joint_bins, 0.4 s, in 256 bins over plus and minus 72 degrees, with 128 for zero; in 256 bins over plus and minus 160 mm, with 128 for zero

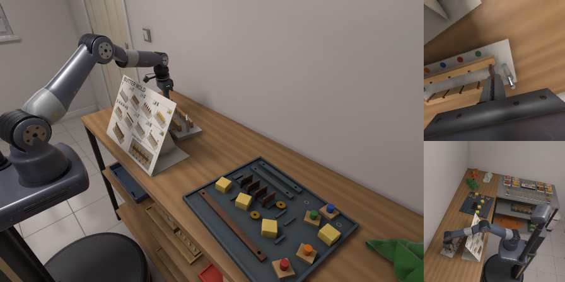R joints -17 66 39 -2 71 28, 686 180 86, 7 -1 -100, 19 98 0, 5. Torso joints 575. Base. Camera 68 -869 649, 55 61 -57, 74 -67 0

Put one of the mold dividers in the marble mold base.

128 129 129 128 126 128 0 128 128 128 128
